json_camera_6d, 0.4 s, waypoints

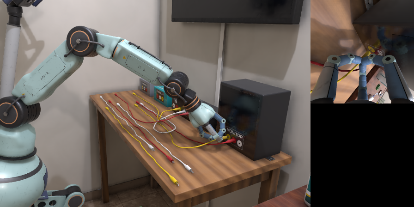R 231 125 907, 63 75 18, 63 -37 -69, 0, tips 0 -9 134, 5 2 130, -7 6 134. Base. Camera 436, 1 -95 -31
{"arm": {"position": [0.231, 0.125, 0.907], "rotation": [0.453, -0.546, 0.705, 0.627, -0.367, -0.687], "gripper": 0.000, "thumb": [0.000, -0.009, 0.134], "index": [0.005, 0.002, 0.130], "middle": [-0.007, 0.006, 0.134]}, "base": [0.000, 0.000, 0.000]}

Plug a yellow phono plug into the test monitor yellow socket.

{"arm": {"position": [0.231, 0.125, 0.907], "rotation": [0.452, -0.547, 0.704, 0.625, -0.369, -0.688], "gripper": 0.013, "thumb": [0.000, 0.009, 0.119], "index": [-0.014, -0.008, 0.112], "middle": [0.017, -0.010, 0.109]}, "base": [0.000, 0.000, 0.000]}
